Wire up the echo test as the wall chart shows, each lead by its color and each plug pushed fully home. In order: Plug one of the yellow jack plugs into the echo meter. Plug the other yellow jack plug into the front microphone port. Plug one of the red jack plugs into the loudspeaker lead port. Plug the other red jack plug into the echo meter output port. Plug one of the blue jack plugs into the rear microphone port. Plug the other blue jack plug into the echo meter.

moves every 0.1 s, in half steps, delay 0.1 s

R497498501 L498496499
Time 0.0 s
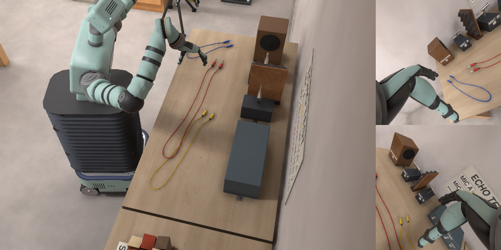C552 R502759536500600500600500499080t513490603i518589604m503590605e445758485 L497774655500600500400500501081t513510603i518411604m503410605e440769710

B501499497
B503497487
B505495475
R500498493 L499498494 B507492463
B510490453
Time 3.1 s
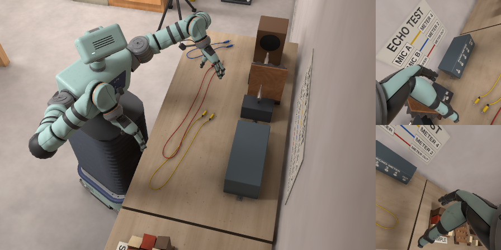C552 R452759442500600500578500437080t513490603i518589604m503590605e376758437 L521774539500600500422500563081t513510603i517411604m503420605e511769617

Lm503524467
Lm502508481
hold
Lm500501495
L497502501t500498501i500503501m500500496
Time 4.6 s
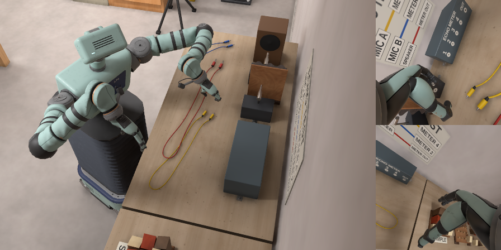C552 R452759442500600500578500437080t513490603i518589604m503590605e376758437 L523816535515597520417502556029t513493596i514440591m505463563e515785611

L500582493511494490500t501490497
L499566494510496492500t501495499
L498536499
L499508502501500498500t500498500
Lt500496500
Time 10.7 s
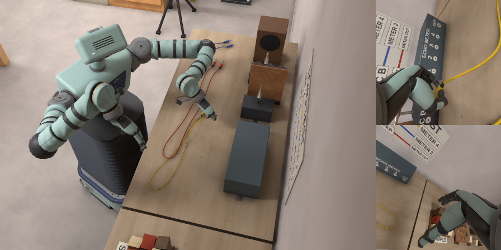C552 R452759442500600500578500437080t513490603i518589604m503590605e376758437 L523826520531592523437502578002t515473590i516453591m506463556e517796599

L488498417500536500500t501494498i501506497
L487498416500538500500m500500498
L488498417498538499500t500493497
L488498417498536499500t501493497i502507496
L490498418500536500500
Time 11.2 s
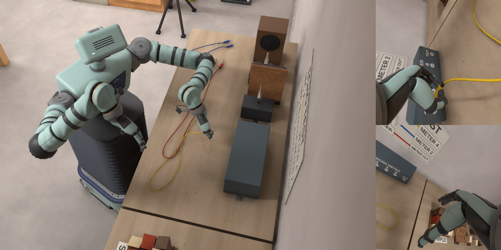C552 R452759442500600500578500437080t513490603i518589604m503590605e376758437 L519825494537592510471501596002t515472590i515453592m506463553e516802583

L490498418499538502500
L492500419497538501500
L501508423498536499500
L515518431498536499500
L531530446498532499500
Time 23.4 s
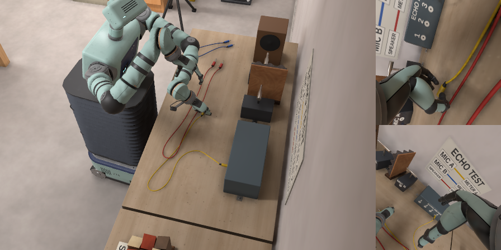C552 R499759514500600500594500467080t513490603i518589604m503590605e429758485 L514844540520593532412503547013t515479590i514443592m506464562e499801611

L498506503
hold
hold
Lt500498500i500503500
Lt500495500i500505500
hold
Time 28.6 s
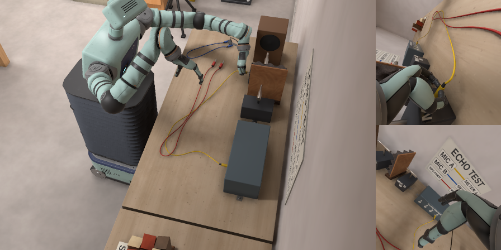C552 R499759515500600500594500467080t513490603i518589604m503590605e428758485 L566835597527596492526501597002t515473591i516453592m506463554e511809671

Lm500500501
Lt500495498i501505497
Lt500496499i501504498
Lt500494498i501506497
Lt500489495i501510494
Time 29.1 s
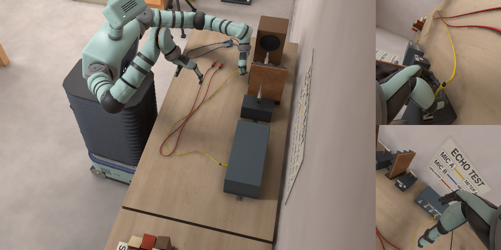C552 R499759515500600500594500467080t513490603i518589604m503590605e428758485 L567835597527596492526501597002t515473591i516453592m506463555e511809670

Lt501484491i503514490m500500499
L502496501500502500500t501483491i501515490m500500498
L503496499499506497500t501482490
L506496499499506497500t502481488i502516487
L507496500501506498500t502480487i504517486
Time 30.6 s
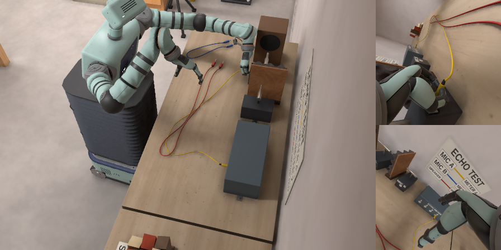C552 R499759514500600500594500467080t513490603i518589604m503590605e429758485 L570835596528595489535500594001t518472590i516453591m506462553e512808664

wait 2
L508498503
hold
Lt498485492i503514491
L505498503t499495498i501505498
L502498504t500501500i500499500
L500498504t500502500
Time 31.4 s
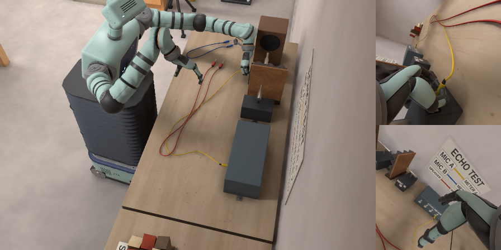C552 R498759514500600500594500467080t513490603i518589604m503590605e429758485 L570835596528595489535500594001t519472590i516453592m506462553e512807664

L495498504t500503500i500498500
L492498505t500503500i500498500
L488494504t499505500i499493499m500501501
L474478507500494500500t497507501i498489499m500501504
L459462509500486500500t496505500i499491499m500500505
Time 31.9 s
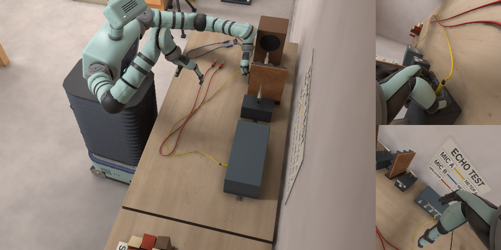C552 R499759514500600500594500467080t513490603i518589604m503590605e428758485 L570835596528595490535500594007t519475590i515449592m506462553e512808666

L448454515503478499500t496502500i499496500m500500505
L443454519503470499500m500500505
L451466519502466501500m500501504
L462480519502466501500m500501503
L471490520503464499500
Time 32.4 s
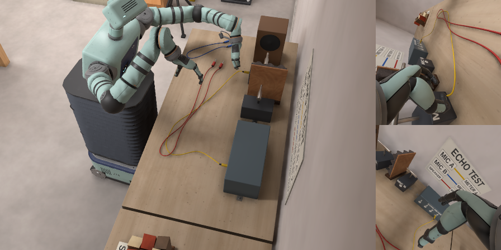C552 R499759515500600500594500467080t513490603i518589604m503590605e428758485 L557825601531595498512498599015t515480590i514441591m506463560e509804681

L475494517503464499500
L478496517502464501500
L479498518503464499500
L481500519503464499500
L479500518503464499500
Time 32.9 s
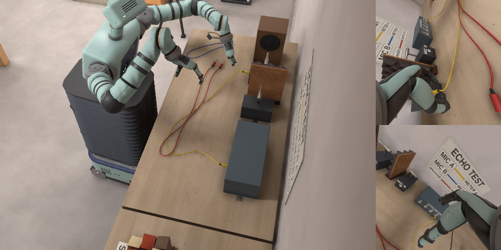C552 R499759515500600500594500467080t513490603i518589604m503590605e429758485 L551824606530595511477496597015t515480590i514441591m506464562e507799689

L479500518503464499500
L481500519503464499500
L482500517504464500500
L480502516504464500500
L482504517504464498500
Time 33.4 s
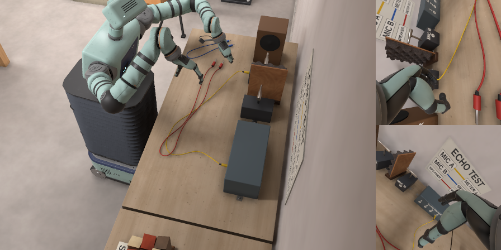C552 R499759515500600500594500467080t513490603i518589604m503590605e429758485 L546825612524594523445493583015t515480590i514441591m506464562e506795692

L482506517504464498500
L483510515503464499500
L483514515503464499500
L484518514503466499500
L488524511503468499500
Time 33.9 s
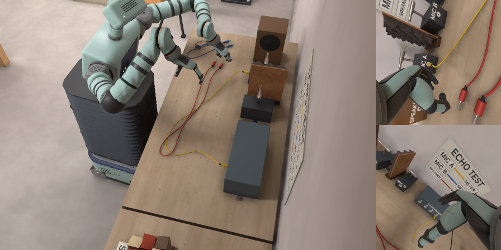C552 R499759515500600500594500467080t513490603i518589604m503590605e429758485 L541828616516593533420493559015t515480590i514441591m506464562e506792690

L492530509503472499500
L492530505503480499500
L496518502503488499500
L497504501500496500500
hold
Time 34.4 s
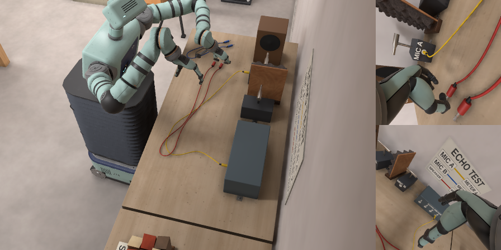C552 R499759515500600500594500467080t513490603i518589604m503590605e429758485 L540836618508592538408492539015t515480590i514441591m506464562e508792686

hold
L499512502
L499526502
L499530502
L499526502
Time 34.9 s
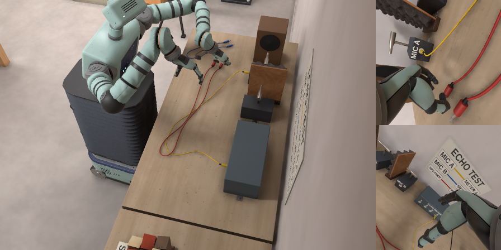C552 R499759515500600500594500467080t513490603i518589604m503590605e429758485 L539839619508592538409492540015t515480590i514441591m506464562e508794686

L497518501
L497512501
L497506501
hold
hold
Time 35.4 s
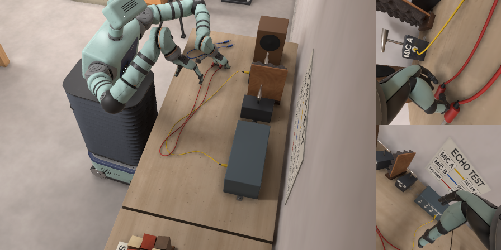C552 R499759514500600500594500467080t513490603i518589604m503590605e428758485 L540844618508592538409492540015t514480590i514441591m506464562e508797686

hold
Lt501496500i501505500
hold
Lt501496500
Li500504500
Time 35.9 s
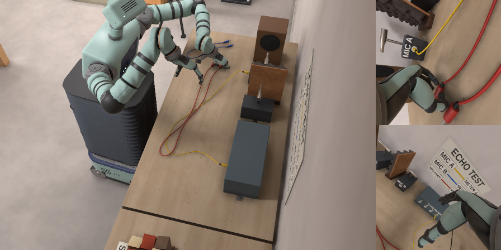C552 R499759514500600500594500467080t513490603i518589604m503590605e429758485 L540845619508592538409492540010t514477590i515445591m506464562e508798686

Lt500498500i500504500
Li500504500
Lt500498500i500504500
Lt500501500i500500501
Lt500499499i500502499
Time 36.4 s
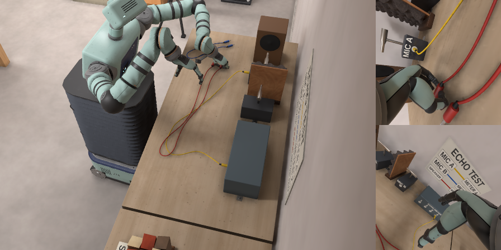C552 R499759515500600500594500467080t513490603i518589604m503590605e429758485 L540845619508592537409492540005t514474591i515449592m506464562e508798686

Lt501496498i501504498m500500498
Lt501494497i501506496m500500497
Li501505497
L497484501498502499500t500493498i501506498m500500497
L497462501498508499500t500494498i501506498
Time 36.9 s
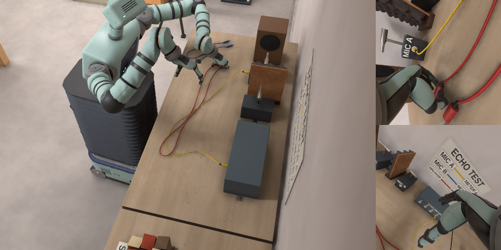C552 R499759515500600500594500467080t513490603i518589604m503590605e429758485 L539844619508592537409492540004t515474589i515450591m506464559e508798686

L500442504500518500500m500500497
L504432509500526500500t501494498i501507497
L507436516498530499500
L509452522498534499500m500500498
L515468528498534499500
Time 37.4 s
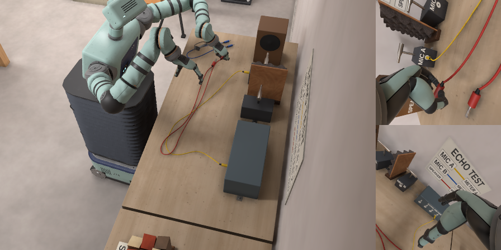C552 R499759514500600500594500467080t513490603i518589604m503590605e428758485 L541831620515593534418493556004t515473590i515451592m506464556e505791693

L519480531497534501500
L518486532497536501500t500493497m500499498
L518492532498536499500
L518494535498536499500
L520496536498536499500
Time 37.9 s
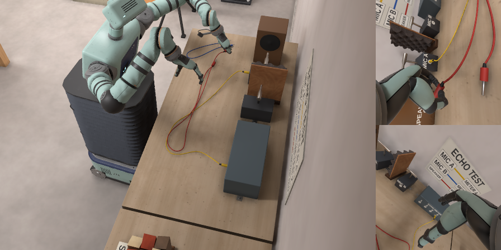C552 R499759515500600500594500467080t513490603i518589604m503590605e429758485 L547826629527593524444495583004t515473590i515451592m506463553e496790705

L521498534497536498500
L521498534497536498500
L521496534498536499500
L521498534498536499500
L522500533498536499500
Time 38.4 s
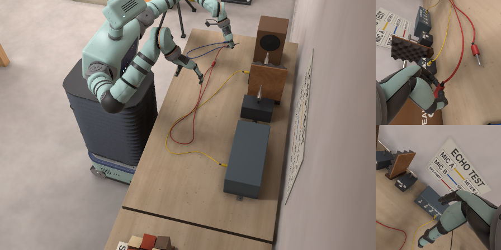C552 R499759515500600500594500467080t513490603i518589604m503590605e429758485 L553826638534593511476497597004t515473590i515451592m506463553e489789713

L526502530498534499500
L531508526498536499500
L535514524499536497500
L542520517499534497500
L548528506499530497500
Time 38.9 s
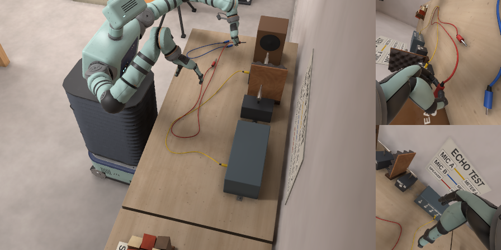C552 R499759515500600500594500467080t513490603i518589604m503590605e429758485 L563829645536593497509500600004t515473590i515451592m506463553e491794711

L543530499499522497500
L532524494501514498500
L518514495503508499500
hold
L498498499501500498500
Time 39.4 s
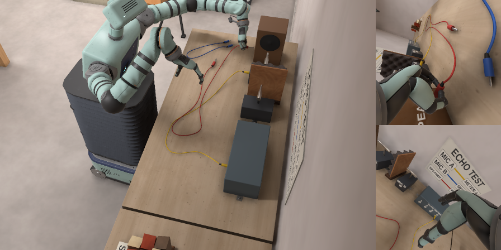C552 R499759515500600500594500467080t513490603i518589604m503590605e429758485 L572836645536593491526500597004t515473590i515451592m506463553e499802701

hold
hold
L503494499
L508494498
L509494496
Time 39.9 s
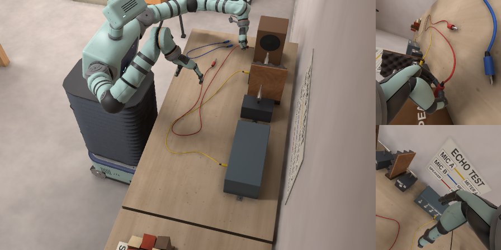C552 R499759515500600500594500467080t513490603i518589604m503590605e428758485 L573836645536593491525500597004t515473590i515451592m506463553e500803700

L509494496
L511496497
L509496496
L504496498
hold
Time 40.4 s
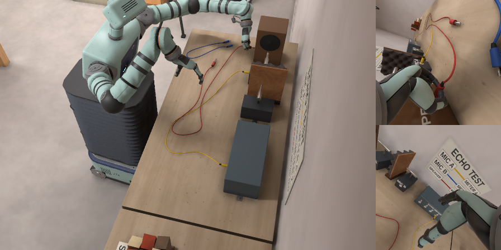C552 R499759515500600500594500467080t513490603i518589604m503590605e428758485 L576835644536593491525500597004t514473590i515451592m506463553e502803697

hold
Lt502492497i502509495
Lt502486493i503514490m500500501
L498496499t503481490i504517487
L501496498499502497500
L503496499498504496500i504518487
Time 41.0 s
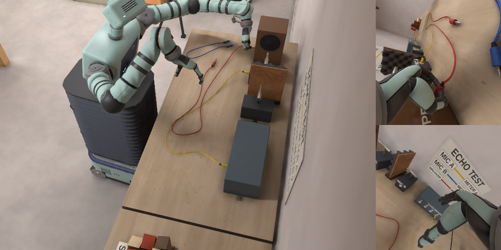C552 R499759515500600500594500467080t513490603i518589604m503590605e428758485 L577835644536593491525500597004t515473590i516451592m506463553e502803696

L503496499499504497500t502481489m500500499
L506496499499504497500
L508498498
L507498500498502499500
L504496500500502500500
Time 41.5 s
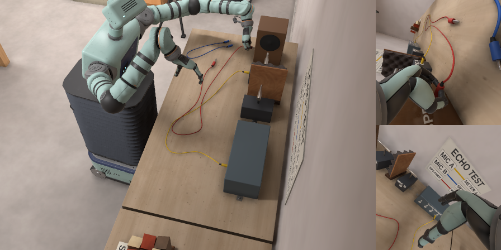C552 R499759515500600500594500467080t513490603i518589604m503590605e429758485 L578836643538592489529500596004t515473590i515451591m506463553e503803695

L506496499501504498500
L506496499
L507496500500502500500
L507498500500504500500
L510498499
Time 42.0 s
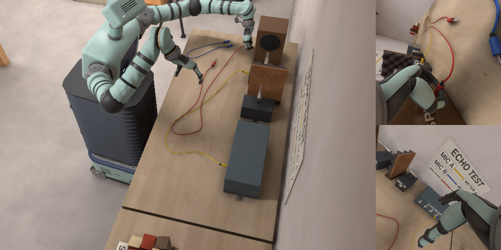C552 R499759515500600500594500467080t513490603i518589604m503590605e429758485 L579835643538592488532500595003t516473590i515451591m506463553e505803692

L510496499498502499500
L510498499
L512498500500502500500
L512498500
L510498499
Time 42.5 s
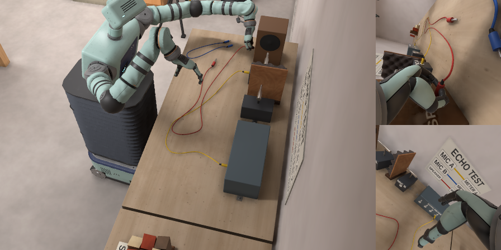C552 R498759515500600500594500467080t513490603i518589604m503590605e429758485 L581835643538592486535500594003t518472590i515451592m506463553e506803689

L507498500
L507498500
L507498500t498482490i504519486
L509498501
L509498501
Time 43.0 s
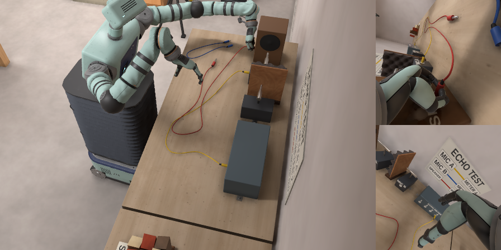C552 R498759515500600500594500467080t513490603i518589604m503590605e429758485 L582835642538592486535500594003t518472590i515451592m506463553e507803687

L512498500t499481489i503519487
L513498499
hold
hold
hold
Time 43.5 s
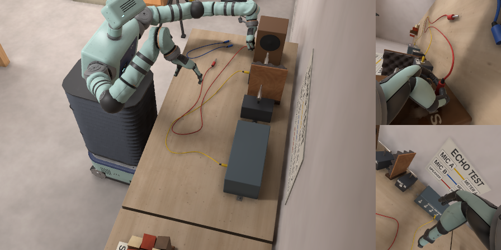C552 R498759515500600500594500467080t513490603i518589604m503590605e429758485 L583835642538592486535500594002t520471590i516450592m506463553e508803685

L507500500t498490495i501511494
L504500500t499500500i500501500
L502500501t500501500i500499500
L499500502t500502500i500499500
L493500503t500502500i500498500
L486492503500498500500t500503501i500498500
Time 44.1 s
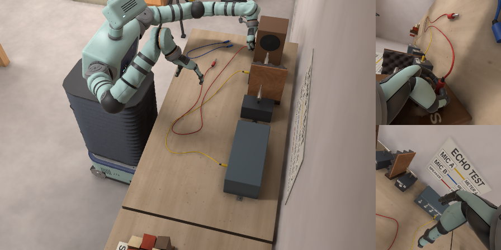C552 R499759514500600500594500467080t513490603i518589604m503590605e429758485 L584836642538592486535500594005t520473590i517448592m506463553e508803686

L472476506500494500500t497507500i499492499m500501504
L459460509498486499500t496506500i498493499m500501506
L443450509498478499500t496504500i498496499m500501507
L434450503499472502500t497501500m499500505
L436462493498466503500m499500504
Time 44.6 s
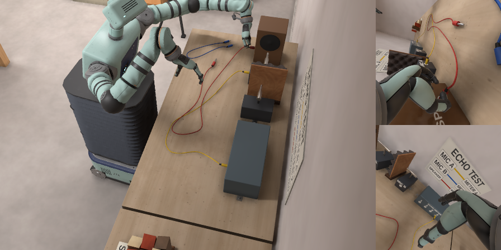C552 R499759515500600500594500467080t513490603i518589604m503590605e428757485 L575829644540591490524500597015t517480590i515441591m506464558e501801699

L444478484497464501500t498500500
L450492478497464501500
L455498474496466502500
L456498472497466501500
L457500475497464501500
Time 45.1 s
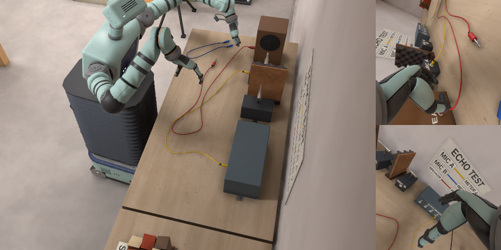C552 R499759515500600500594500467080t513490603i518589604m503590605e429758485 L561824640540592502491501600014t514479590i514441591m505464562e490792712

L457500475497464501500
L458500473499464502500
L458500473499464502500
L458500473499464502500
L457500475499464502500
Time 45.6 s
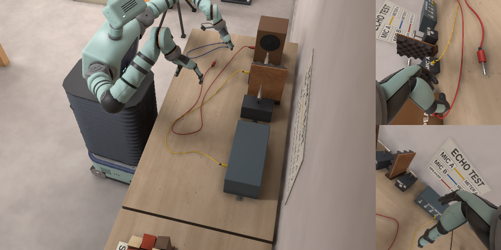C552 R499759515500600500594500467080t513490603i518589604m503590605e429758485 L549825634537592515457502590014t514479590i514441591m505464562e489788713

L459500474497464501500
L459502474497462501500
L459506474499462502500
L463508477500464500500
L464512478500464500500
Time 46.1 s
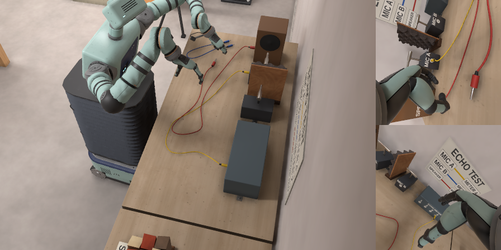C552 R499759515500600500594500467080t513490603i518589604m503590605e429758485 L538827627529592525429503570014t514479590i514441591m505464562e496790706

L468520480497464501500
L473528483497466501500
L480532490500472500500
L489532495500480500500
L494520499500488500500
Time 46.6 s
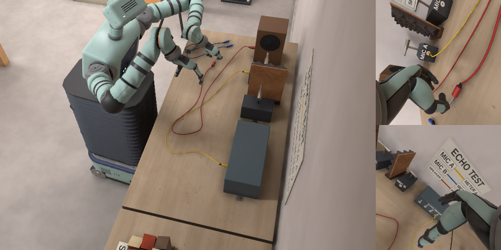C552 R499759514500600500594500467080t513490603i518589604m503590605e429758485 L530834623520593532410504544014t514479590i514441591m505464562e504793694

L497504501
hold
hold
L497512501
L497528501
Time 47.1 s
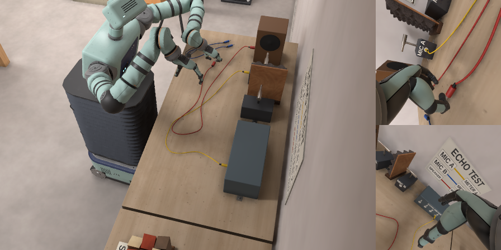C552 R499759515500600500594500467080t513490603i518589604m503590605e429758485 L530837622518593533408504539014t514479590i514441591m505464562e505794692

L499530502500498500500
L499526502
L497520501
L497514501
hold
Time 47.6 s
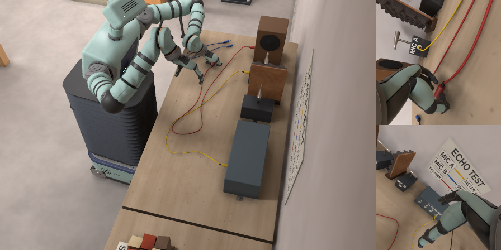C552 R499759515500600500594500467080t513490603i518589604m503590605e429758485 L530845622518593533408504538014t514479590i514441591m505464562e505799692

hold
L498498499
Lt501501501
Lt501498501i500502501
Lt501496501i500504501
Li500505500
Lt501497500i501505500
Lt501498500i501505500
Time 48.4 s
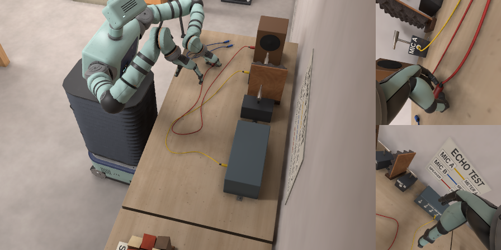C552 R499759515500600500594500467080t513490603i518589604m503590605e429758485 L530845622518593533408504539010t514477590i514444592m505464562e505800692

Lt501498500i501505500
Lt500498500i500505500
Lt500498500i500505500
Lt500501500i500501500
Lt501498498i501503498m500499499
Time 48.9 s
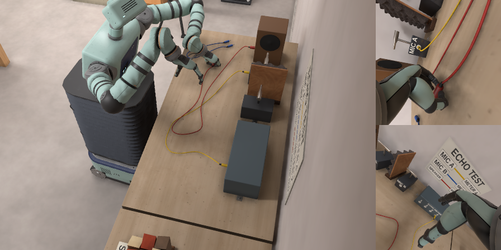C552 R499759514500600500594500467080t513490603i518589604m503590605e429758485 L530845622518593533408504539005t514474590i515450592m505464562e505800692

Lt501495498i501505497m501500497
Lt501494498
L497494501i501505498m500500497
L499474502i501506498m500500497
L499450502t500497499i500504499
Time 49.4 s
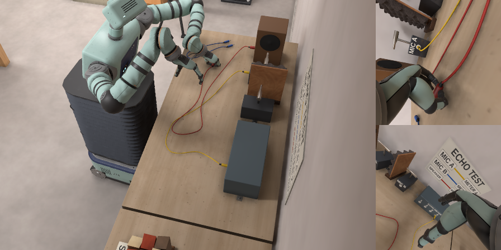C552 R499759515500600500594500467080t513490603i518589604m503590605e429758485 L530845622518593533408504539004t515473590i515451591m506464559e505800692

L497430501t500498499i500502499m500500497
L497420501
L498430499m500499499
L500444500
L499468502
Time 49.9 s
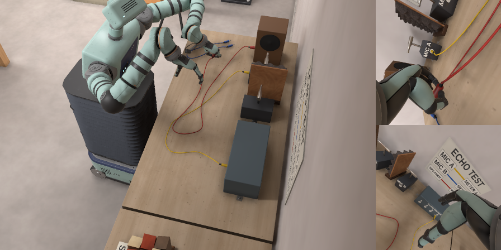C552 R499759515500600500594500467080t513490603i518589604m503590605e429758485 L530828622518593533408504539004t514474590i515450591m505463555e505789692

hold
hold
hold
B501497498
B503489492
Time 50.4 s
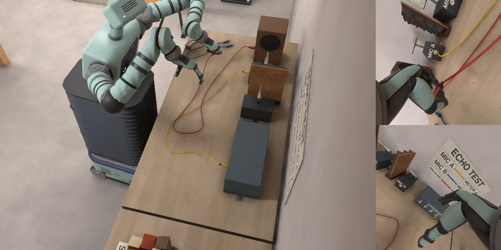C552 R499759515500600500594500467080t513490603i518589604m503590605e429758485 L530825622518593533408504539005t514474590i515450591m505463555e505787692

B505478484
L496496488502500501500 B508467475
L494494487 B510457468
B511449462
B512443458
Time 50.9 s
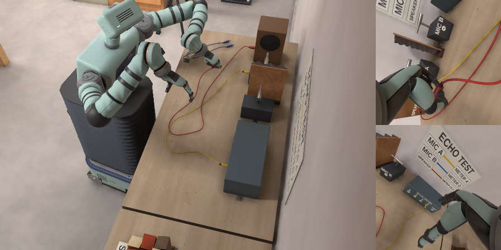C552 R490759493500600500592500460080t513490603i518589604m503590605e417758468 L529825598519593532411503545005t514474590i515450591m505463555e509787668

B513439456
B514438455
B513440455
B512444458
B511450463
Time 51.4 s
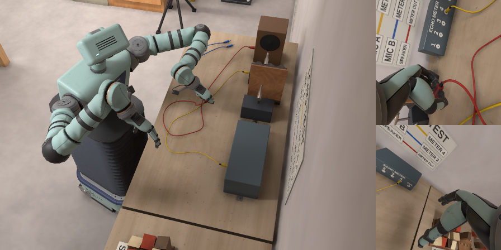C552 R460759440500600500583500444080t513490603i518589604m503590605e387757433 L517825536525593528421503561005t514474590i515450591m505463555e512787616

L499496506 B510459470
B508469477
B505479485
B502491493
hold
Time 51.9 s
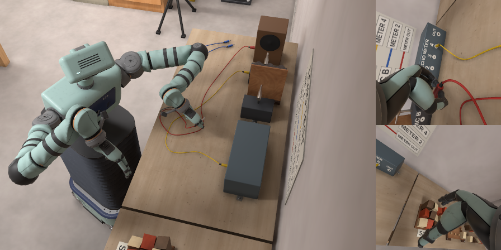C552 R441759416500600500577500436080t513490603i518589604m503590605e366757414 L507824507528593526427503568005t514474590i515450591m505463555e509787582

hold
hold
hold
hold
hold
